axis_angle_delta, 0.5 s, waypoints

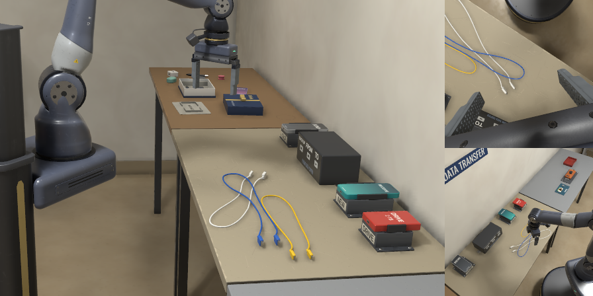R 365 -270 283, 0 0 -100, 0 100 0, 110. Base. Camera -1159 -1202 696, 82 48 -31, 52 -85 5

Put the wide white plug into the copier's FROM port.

position: 0.0 0.0 0.0; rotation: 0.77 -0.64 -0.03 0.1
base: 5.1 6.1 0.0
